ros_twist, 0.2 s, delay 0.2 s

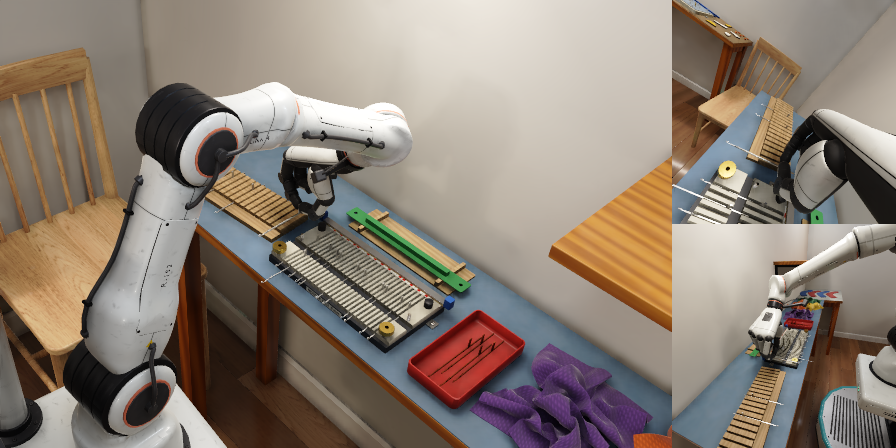R 542 226 60, -3 9 -100, -1 100 9, 0, tips 24 57 154, 27 75 156, 9 64 89, -15 61 80, -31 60 72. Base. Camera -182 -648 936, 53 57 -62, 77 -63 8

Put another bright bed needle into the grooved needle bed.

twist: {linear: {x: -0.013, y: -0.217, z: 0.002}, angular: {x: 0.01, y: 0.10, z: -0.09}}
gripper: {position: 0.000}
thumb: {thumb_x: 0.000, thumb_y: 0.000, thumb_z: 0.000}
index: {index_x: 0.000, index_y: 0.000, index_z: 0.000}
middle: {middle_x: 0.000, middle_y: 0.000, middle_z: 0.000}
ring: {ring_x: 0.000, ring_y: 0.000, ring_z: 0.000}
little: {little_x: 0.000, little_y: 0.000, little_z: 0.000}
cmd_vel: {linear: {x: 0.000, y: 0.000}, angular: {z: 0.00}}
